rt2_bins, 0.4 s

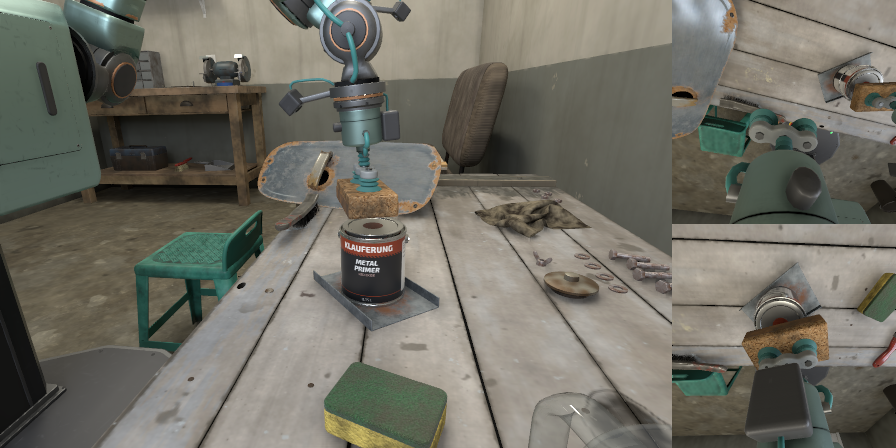R 565 86 162, 9 2 -100, 28 -96 0, 0. L 523 302 291, 0 0 -100, -1 -100 0, 40. Camera 605 -426 286, -15 93 -32, 99 15 -3

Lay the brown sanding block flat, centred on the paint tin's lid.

0 131 133 124 128 128 128 255 128 128 128 128 128 128 0
